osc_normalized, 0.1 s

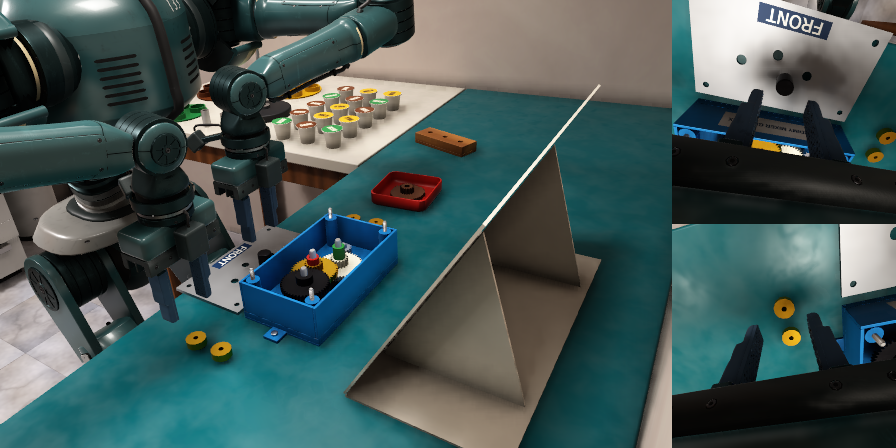R 318 -186 77, -1 0 -100, 0 100 0, 46. L 281 3 77, 1 0 -100, 1 100 0, 42. Base. Camera 806 -548 487, -50 72 -49, 84 54 -7

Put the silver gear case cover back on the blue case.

[0.000, 0.000, 0.000, 0.000, 0.000, 0.000, 0.16, 0.001, 0.000, -0.066, -0.003, 0.006, -0.007, 0.23, 0.000, 0.000, 0.000]
